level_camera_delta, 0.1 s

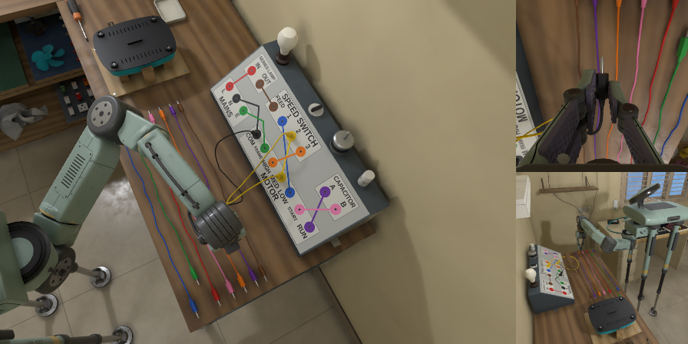R 11 884 199, 9 99 13, -87 14 -47, 13. Base. Camera 1008, 9 91 40, 100 -10 0

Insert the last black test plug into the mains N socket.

R446484546516496502490 B500500500
